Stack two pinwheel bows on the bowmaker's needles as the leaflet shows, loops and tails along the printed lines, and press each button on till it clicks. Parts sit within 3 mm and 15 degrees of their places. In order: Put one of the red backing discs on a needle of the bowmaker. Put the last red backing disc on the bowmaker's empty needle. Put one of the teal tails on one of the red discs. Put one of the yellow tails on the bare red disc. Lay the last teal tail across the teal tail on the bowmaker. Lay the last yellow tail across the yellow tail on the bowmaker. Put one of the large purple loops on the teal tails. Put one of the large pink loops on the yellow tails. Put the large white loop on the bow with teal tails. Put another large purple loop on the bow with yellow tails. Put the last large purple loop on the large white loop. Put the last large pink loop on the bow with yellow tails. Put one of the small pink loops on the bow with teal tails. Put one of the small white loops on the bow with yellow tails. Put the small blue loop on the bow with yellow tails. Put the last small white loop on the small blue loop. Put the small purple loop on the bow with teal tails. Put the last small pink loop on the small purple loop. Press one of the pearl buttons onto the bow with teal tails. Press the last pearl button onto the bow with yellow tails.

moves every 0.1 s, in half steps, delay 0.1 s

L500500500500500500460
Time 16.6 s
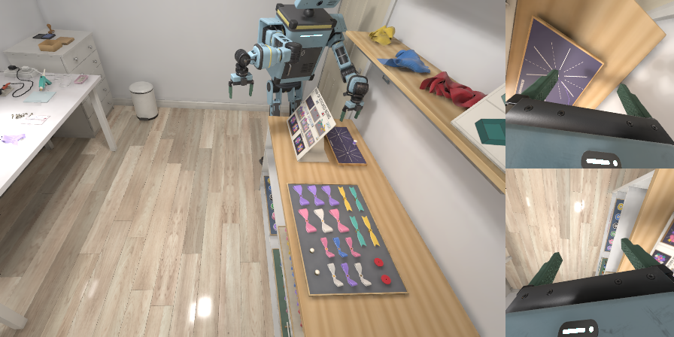C544 R495678586500600500592500540110e564623621 L673717610500600501592499539110e679672686

L490504502500500500460
L473510504499500502460
L451518508499500502460
L432524514498500499472
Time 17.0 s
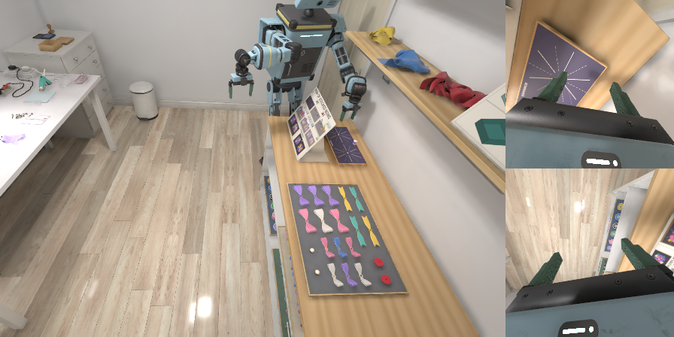C544 R495678586500600500592500540110e564623621 L667719611500600500592500539066e677675686

L423530522
L426528533500500500500
L435532554
L442520562
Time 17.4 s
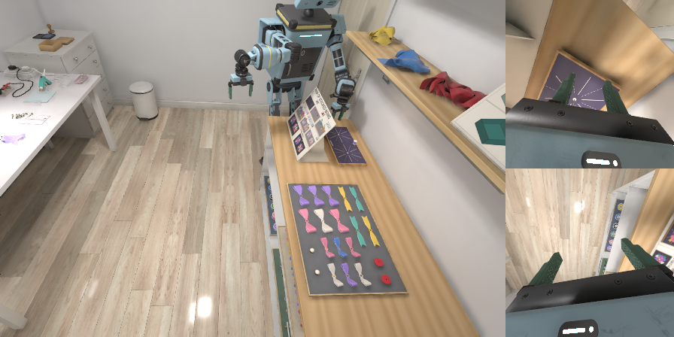C544 R495679586500600500592500540110e564623621 L651725618500600500592500539052e670683692

L451520576
L459518585
L468516590
L475512591
